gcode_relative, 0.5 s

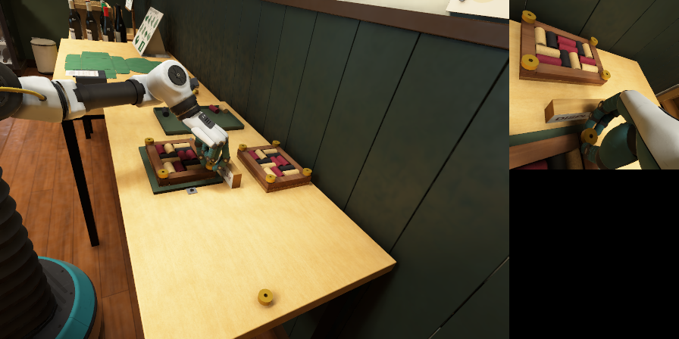R 456 -461 50, 0 0 -100, 36 -93 0, 17, tips 15 30 124, 24 63 125, 6 62 125, -10 43 56, -22 42 51. Base. Camera -25 -833 430, 76 38 -53, 53 -84 15

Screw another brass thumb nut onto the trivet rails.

G91 G1 X0.9 Y0.5 Z-0.2 A-0.1 B0.2 C-17.6 S2.4
